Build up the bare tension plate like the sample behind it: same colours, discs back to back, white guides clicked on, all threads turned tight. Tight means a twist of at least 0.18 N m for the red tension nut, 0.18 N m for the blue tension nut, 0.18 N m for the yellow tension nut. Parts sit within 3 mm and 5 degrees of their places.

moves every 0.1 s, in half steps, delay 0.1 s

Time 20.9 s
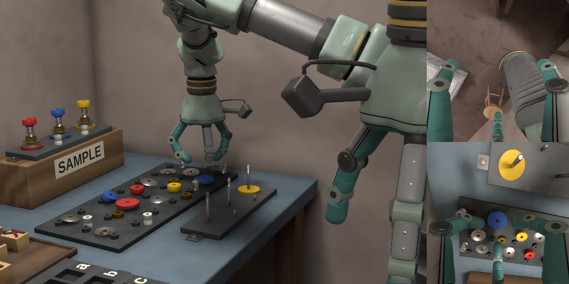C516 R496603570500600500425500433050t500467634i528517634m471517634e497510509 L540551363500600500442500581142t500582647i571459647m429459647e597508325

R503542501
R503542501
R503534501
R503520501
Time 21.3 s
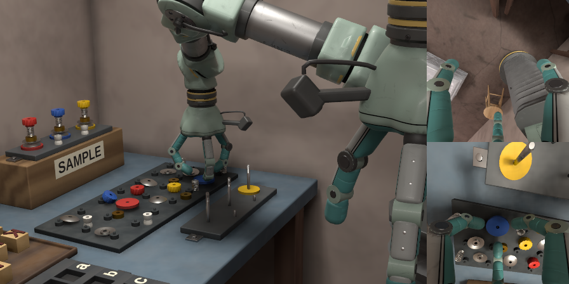C516 R496609570500600500425500433050t500467634i528517634m471517634e497513510 L540551363500600500442500581142t500582647i571459647m429459647e597508325

hold
hold
R502498499
hold
hold
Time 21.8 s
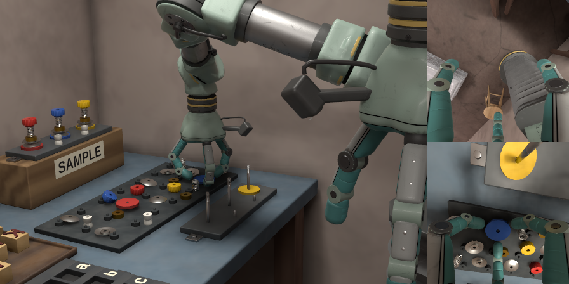C516 R496611570500600500425500433050t500467634i528517634m471517634e496515511 L540551363500600500442500581142t500582647i571459647m429459647e597508325

Rt500506499i496497499m504497499
hold
Rt500504499
Ri495497499m505498499
Rt500503500i495497499m505497499
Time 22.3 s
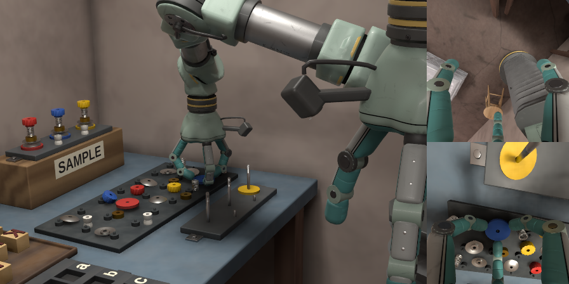C516 R496611570500600500425500433041t500472633i525514633m475514633e496515511 L540551363500600500442500581142t500582647i571459647m429459647e597508325

Rt500507500i495497499m505497499
Rt500501500i499500500m501500500
Rt500503498i496498498m505497497
Rt500504497i494496496m507495496
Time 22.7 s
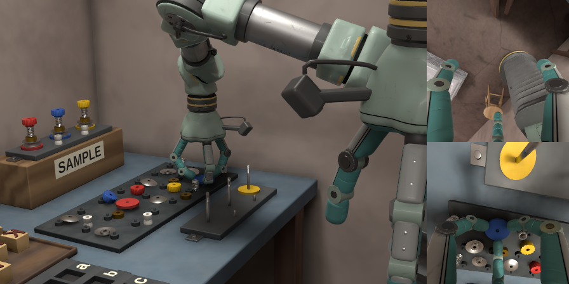C516 R496611570500600500425500433036t500474633i522513633m477514633e496515511 L540551363500600500442500581142t500582647i571459647m429459647e597508325

hold
R503492501t500505497i493496496e504492503
R504482500t500506497m508494495e505488502
R504462498500504500500i492496496
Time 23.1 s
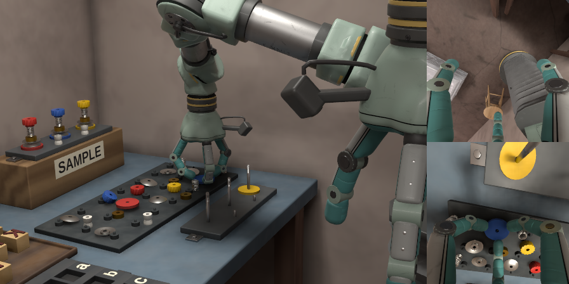C516 R496610570500600500425500433036t500473633i522513632m478514633e497514511 L540551363500600500442500581142t500582647i571459647m429459647e597508325

R504438498500510500500t500505497i494497497m507494496
R506420490500520500500
R511410478500532500500
R518416458500540500500
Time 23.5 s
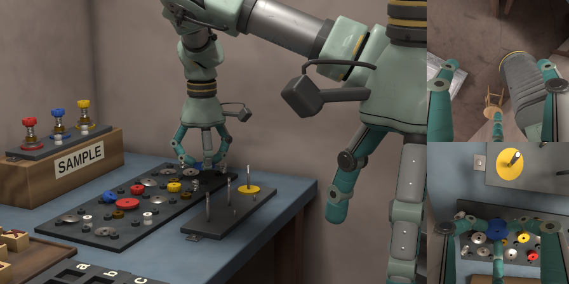C516 R497602570500600500421500438036t500473633i522513632m478514633e497510509 L540551363500600500442500581142t500582647i571459647m429459647e597508325

R527436436500544500500
R533460418500546500500
R536478408500546500500
R539490404498546501500e493496406
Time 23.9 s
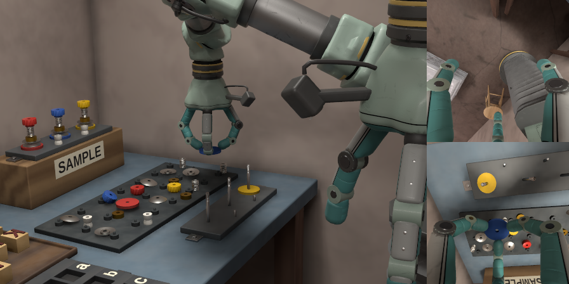C516 R500592560500600501409500459036t500473633i522513632m478514633e497506497 L540551363500600500442500581142t500582647i571459647m429459647e597508325

R540496401498546501500e494502405
R540502406498544501500e497506411
R536510415500540500500e496514416
R528518435500532500500e494522438
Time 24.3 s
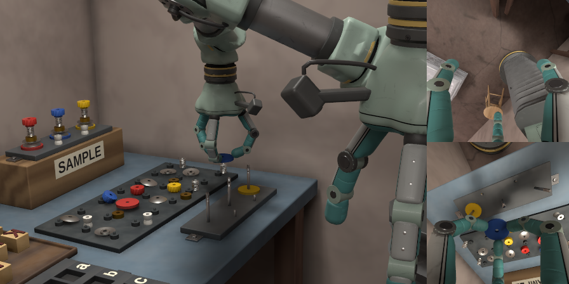C516 R506592544499600501401499483036t500473633i522513632m478514633e496505483 L540551363500600500442500581142t500582647i571459647m429459647e597508325

R518522461499520498500
R508522482
R504516495
R504510498
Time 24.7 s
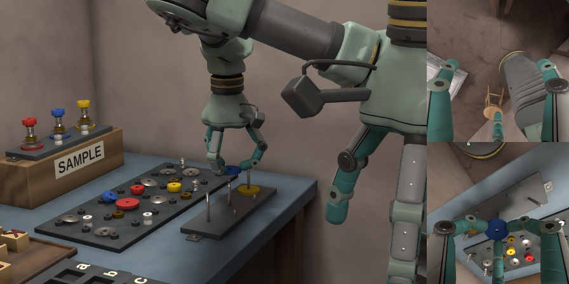C516 R508596538500600500400500495036t500473633i522513632m478514633e495509475 L540551363500600500442500581142t500582647i571459647m429459647e597508325

hold
Rm506493495
hold
R503496501
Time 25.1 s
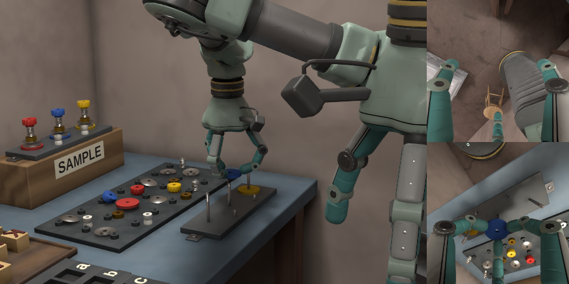C516 R509597538500600500400500495036t500473633i521512632m477513633e494510476 L540551363500600500442500581142t500582647i571459647m429459647e597508325

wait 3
R502498499t500507497m508494495
R499498498
Rm508493495
R500500500
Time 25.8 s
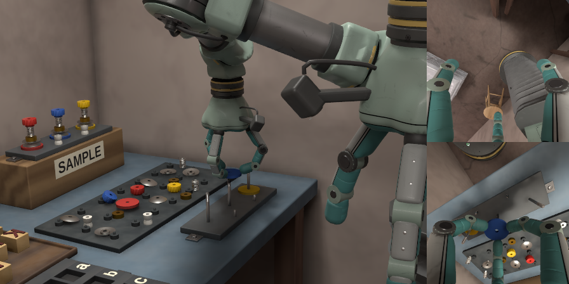C516 R508597538500600500400500495036t500473633i521512632m477513633e494510476 L540551363500600500442500581142t500582647i571459647m429459647e597508325

R502504499
R503510501t500507496i494496497
R503524501
R503536501
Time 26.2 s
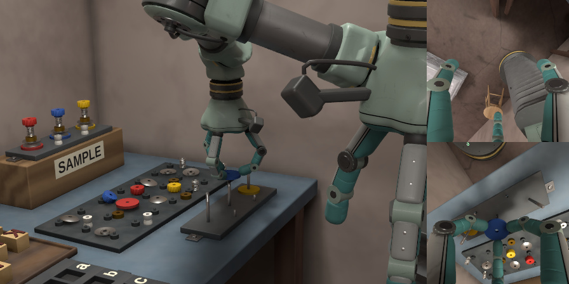C516 R508598538500600500400500494036t500473633i521512632m477513633e494511476 L540551363500600500442500581142t500582647i571459647m429459647e597508325

R504550498
R504558498
R502558499
R503548501501502502500
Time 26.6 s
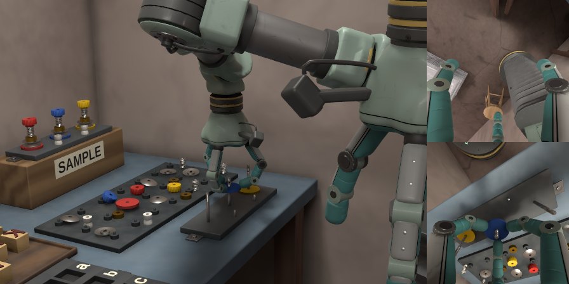C516 R508605538500600500400500494036t500473633i521512632m477513633e492516477 L540551363500600500442500581142t500582647i571459647m429459647e597508325

R503530501
hold
hold
hold
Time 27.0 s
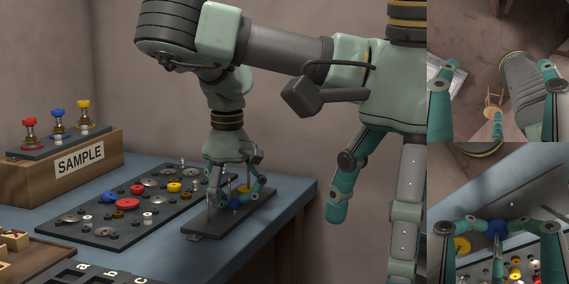C516 R508612538500600501400500495036t500473633i521512632m477513633e490521478 L540551363500600500442500581142t500582647i571459647m429459647e597508325

hold
Rt500506497i495497498m506494496
Rt500502499i498499499m502498499
Rt500499500i501500500m499500500
Rt500498500i502501500m498501500
Rt500496500i503502500m497502500
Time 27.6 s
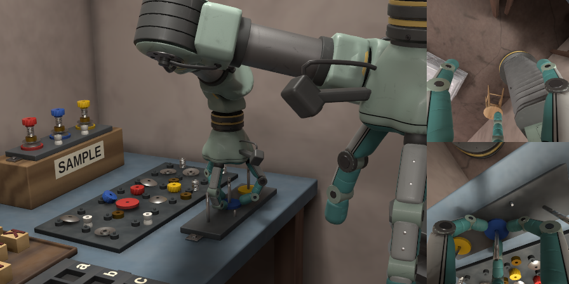C516 R508612538500600501400500495037t500472633i522513633m477513633e490522478 L540551363500600500442500581142t500582647i571459647m429459647e597508325

Rt500494501i507504501m495503501
Rt500496501
Rm497502501
R502496499
